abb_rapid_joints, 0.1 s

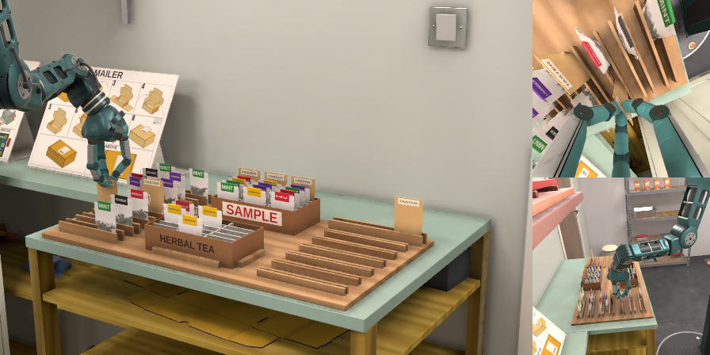R joints -22 10 83 -39 -85 -101, 451 74 102, 0 0 -100, -56 83 0, 0, tips 0 -7 151, 9 5 152, -6 3 152. Torso joints 830. Base. Camera -853 -1279 614, 78 56 -27, 58 -82 -1
MoveAbsJ [-21.9,9.9,83.0,-39.2,-84.6,-101.0], vmax, fine, tool0;
g_MoveTo 0.0;
Set_thumb [0.0,-7.4,151.2];
Set_index [9.0,5.2,151.8];
Set_middle [-6.0,3.5,151.7];
Set_torso [829.8];
Set_base [0.0,0.0,0.0];

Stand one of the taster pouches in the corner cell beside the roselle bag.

MoveAbsJ [-21.9,9.8,85.8,-39.1,-86.6,-102.7], vmax, fine, tool0;
Set_thumb [0.0,1.0,146.6];
Set_index [-3.9,-2.2,144.0];
Set_middle [5.8,-3.3,144.1];
